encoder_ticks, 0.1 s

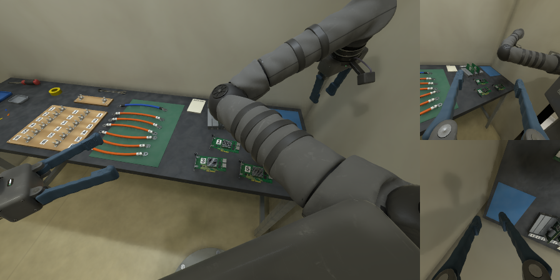R joints 78 -14 60 115 55 128 40, 424 -547 237, 15 -31 -94, 2 95 -31, 44. L joints -3 34 14 142 -98 74 -45, 372 129 268, 33 -94 -7, -93 -34 17, 124. Camera 93 -25 572, 61 -21 -77, -33 -94 0
2940,1889,2731,3357,2670,3506,2504,44,2015,2435,2207,3662,937,2890,1537,124

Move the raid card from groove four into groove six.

2773,1906,2587,3381,2976,3428,2574,23,2014,2434,2208,3661,937,2891,1537,124
